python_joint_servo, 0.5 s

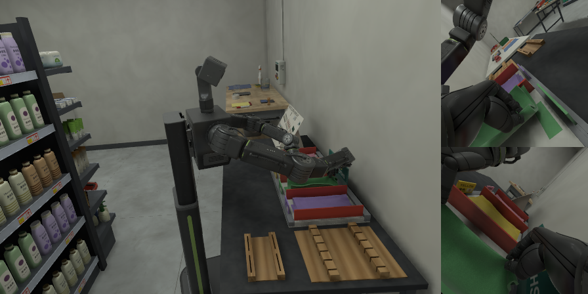R joints 65 32 -73 60 114 -55 -66, 619 -122 89, 5 19 -98, 25 95 20, 0, tips 14 28 104, 18 40 105, 2 37 105, -11 38 103, -24 40 92. L joints 70 20 -90 88 102 -49 -48, 438 -85 86, -3 -11 -99, 25 96 -12, 0, tips 13 -28 104, 18 -40 105, 4 -39 106, -10 -38 102, -23 -39 92. Torso joints 745. Base. Camera -148 -1219 782, 18 91 -37, 97 -23 -10
right.servo_j([1.140, 0.558, -1.270, 1.039, 1.987, -0.967, -1.159])
right.gripper.move(0.000)
right.move_thumb(0.014, 0.028, 0.104)
right.move_index(0.018, 0.040, 0.105)
right.move_middle(0.002, 0.037, 0.105)
right.move_ring(-0.011, 0.038, 0.103)
right.move_little(-0.024, 0.040, 0.092)
left.servo_j([1.219, 0.343, -1.567, 1.541, 1.786, -0.863, -0.841])
left.gripper.move(0.000)
left.move_thumb(0.013, -0.028, 0.104)
left.move_index(0.018, -0.040, 0.105)
left.move_middle(0.004, -0.039, 0.106)
left.move_ring(-0.010, -0.038, 0.102)
left.move_little(-0.023, -0.039, 0.092)
torso.move(0.745)
base.move(0.000, 0.000, 0.000)

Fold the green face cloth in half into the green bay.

right.servo_j([1.058, 0.445, -1.205, 0.897, 2.032, -0.919, -1.301])
right.move_thumb(0.017, 0.058, 0.089)
right.move_index(0.015, 0.021, 0.095)
right.move_middle(0.005, 0.029, 0.100)
right.move_ring(-0.011, 0.039, 0.103)
right.move_little(-0.023, 0.041, 0.092)
left.servo_j([1.118, 0.421, -1.523, 1.493, 1.862, -0.863, -1.044])
left.move_thumb(0.016, -0.057, 0.090)
left.move_index(0.015, -0.022, 0.095)
left.move_middle(0.004, -0.029, 0.100)
left.move_little(-0.023, -0.040, 0.092)
